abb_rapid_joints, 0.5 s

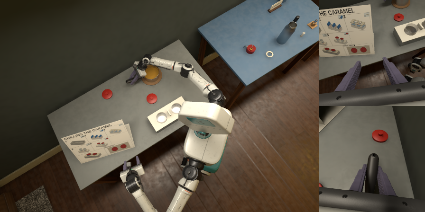R joints 68 36 -54 47 -87 64 -49, 710 -279 78, 45 49 -74, 74 -68 -1, 31. L joints 67 84 -36 119 -70 84 -8, 415 295 281, 39 -42 -82, -74 -68 0, 66. Torso joints 386. Base. Camera 115 301 1630, 19 -28 -94, -93 -35 -8
T_ROB_R: MoveAbsJ [67.8,36.4,-54.2,47.3,-87.2,63.8,-49.2], vmax, fine, tool0;
T_ROB_R: g_MoveTo 30.5;
T_ROB_L: MoveAbsJ [66.9,84.0,-35.5,119.4,-70.3,84.1,-8.3], vmax, fine, tool0;
T_ROB_L: g_MoveTo 66.5;
Set_torso [385.6];
Set_base [0.0,0.0,0.0];

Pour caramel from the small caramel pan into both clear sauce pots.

T_ROB_R: MoveAbsJ [67.8,36.3,-54.3,47.4,-87.3,63.8,-49.0], vmax, fine, tool0;
T_ROB_R: g_MoveTo 47.6;
T_ROB_L: MoveAbsJ [66.9,83.9,-35.5,119.4,-70.3,84.1,-8.3], vmax, fine, tool0;
Set_base [-0.1,0.1,0.0];
